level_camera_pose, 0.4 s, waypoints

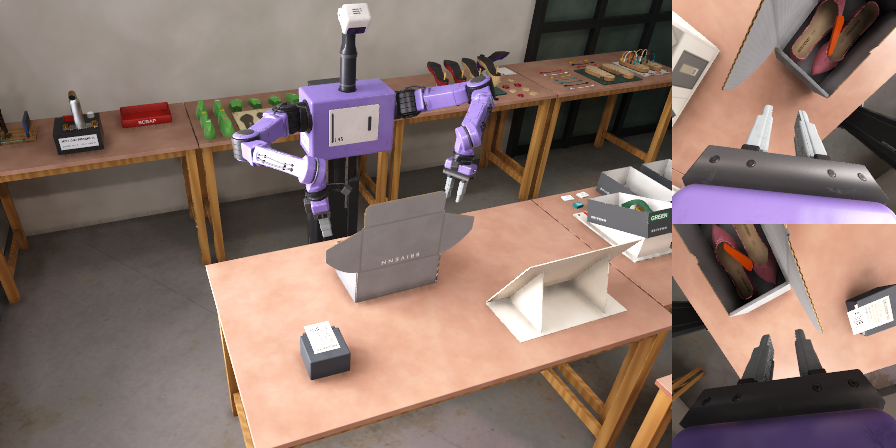R -18 963 1404, 20 98 5, 9 3 -100, 32. L 407 967 1610, -12 98 -13, -77 -1 63, 33. Base. Camera 1255, 1 56 83, 100 -1 0
R496741601520598505509503400032 L602742652488598487423499563033 B500500500

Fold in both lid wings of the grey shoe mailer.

R499741586522597514538505408032 L613741634475597494459495591033
